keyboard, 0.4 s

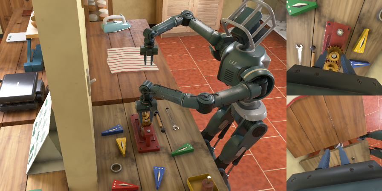R 43 1049 1831, -1 100 0, 100 1 5, 28. L 25 1122 1341, 1 100 -1, -98 0 -19, 45. Base. Camera 1269, 0 58 81, 100 -1 0

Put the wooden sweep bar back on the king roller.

L> d2 r25 w8 z7
